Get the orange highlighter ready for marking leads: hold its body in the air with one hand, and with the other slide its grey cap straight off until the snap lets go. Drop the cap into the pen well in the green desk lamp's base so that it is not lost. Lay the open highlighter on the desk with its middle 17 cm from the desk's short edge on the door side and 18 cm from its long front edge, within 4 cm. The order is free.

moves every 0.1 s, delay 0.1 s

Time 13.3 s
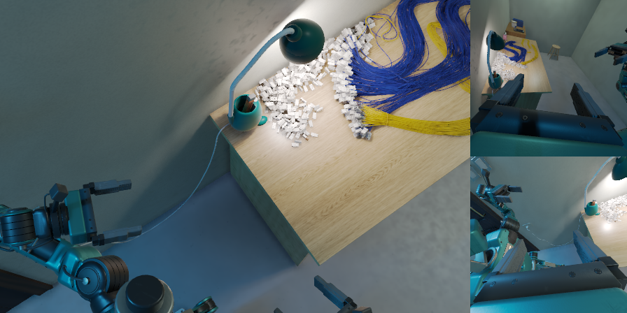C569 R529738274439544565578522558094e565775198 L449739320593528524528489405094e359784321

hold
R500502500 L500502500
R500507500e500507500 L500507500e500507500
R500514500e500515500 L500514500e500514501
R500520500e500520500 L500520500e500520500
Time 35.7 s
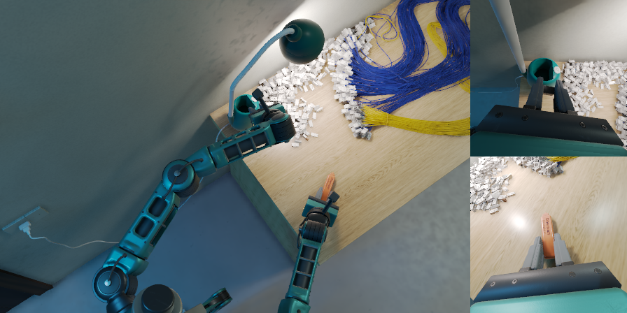C569 R572868364531563572592500460024e527821257 L516830420472572564591500540024e465797353

L486508521509500506500
L486512519505500503500
L487513515
L491509511
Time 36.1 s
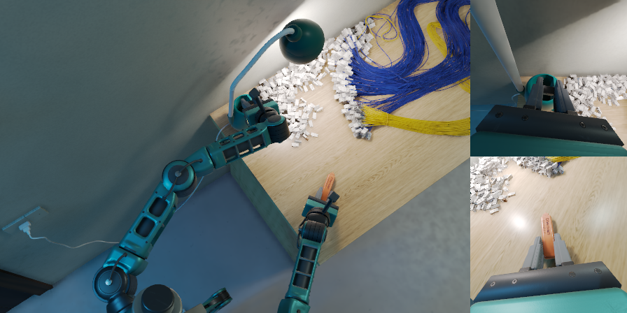C569 R572868364531563572592500461024e527821257 L510834429467561572592502540024e464800354

L496505505
hold
hold
hold
R500501499499500500516 L500500500500500500511
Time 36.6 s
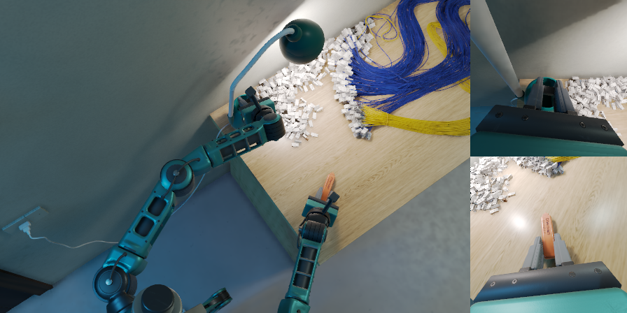C569 R572868364531563572592500461024e527821257 L508836431467562572592502540024e463801355

hold
hold
hold
hold
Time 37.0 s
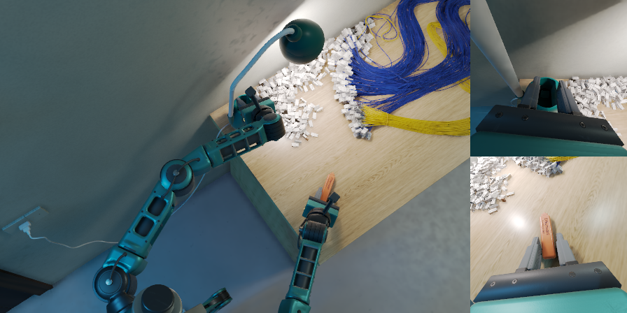C569 R572868363531563571592499460036e528821257 L508836431467561572592502540035e463801355

hold
R497497500500500500540 L501498499
R496492496500500500540 L503492495
R496483490500500500540 L506484489
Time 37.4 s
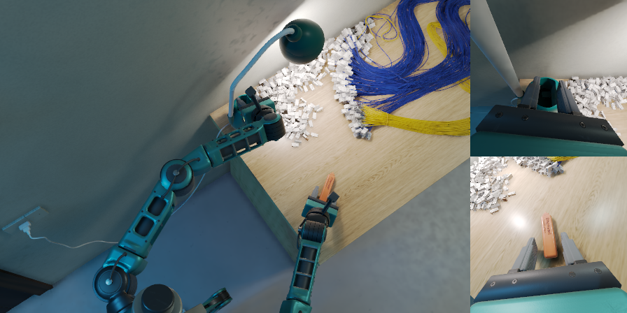C569 R571867363531563571592500460053e529822256 L509835431467562572592502540035e463801355

R494473484500500500536e532504473 L509476484
R492467480e530501473 L512470481500500500540
R492464478e527494474 L513466478500500500540
R491463478 L513467478500500500540
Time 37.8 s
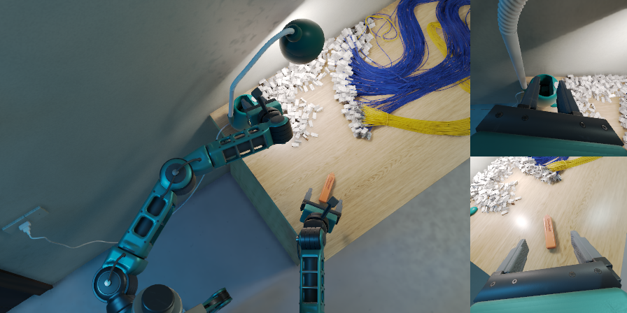C569 R568855356531563571592499460089e542823245 L513824423467562572592502540037e463796354

R493472484 L509475484500500500540
R496483491 L505485491500499500540
R498492496 L503495496500500500534
L501499499500500500500
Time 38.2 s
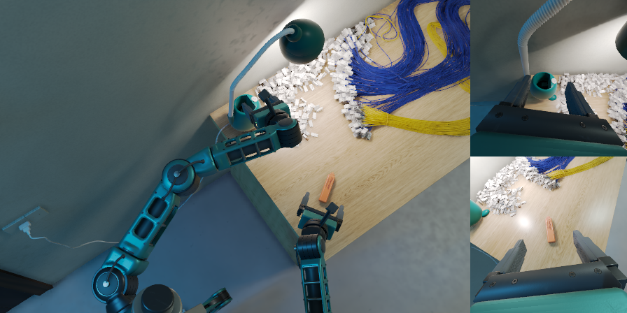C569 R565845349531563571592499460093e549820238 L517814417467562572592502540073e466791352

hold
R500500501 L500500500
hold
hold
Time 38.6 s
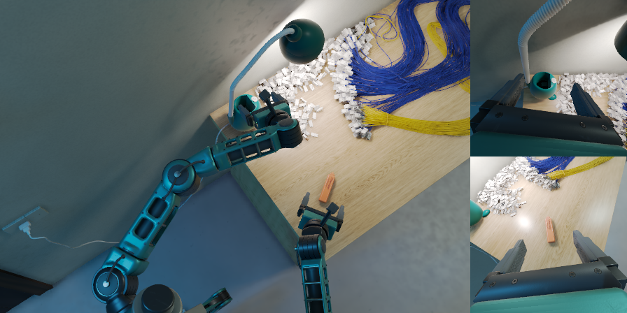C569 R566844349531563571592499460093e549819237 L517814417467562572592502540094e466791352

hold
hold
hold
hold
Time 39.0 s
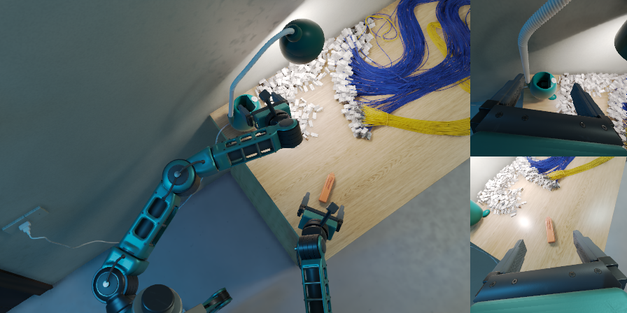C569 R566844349531563571592499460093e549819237 L517814417467562572592502540094e466791352

hold
hold
hold
hold
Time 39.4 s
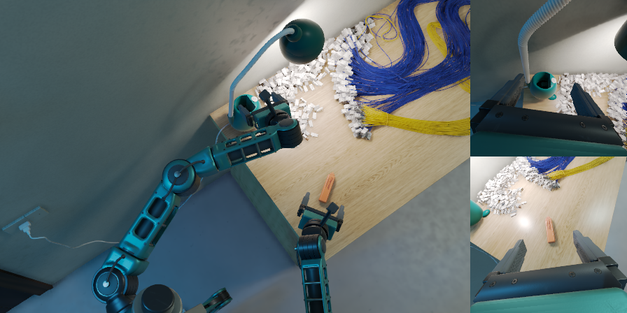C569 R566844349531563571592499460093e549819237 L517814417467562572592502540094e466791352

done
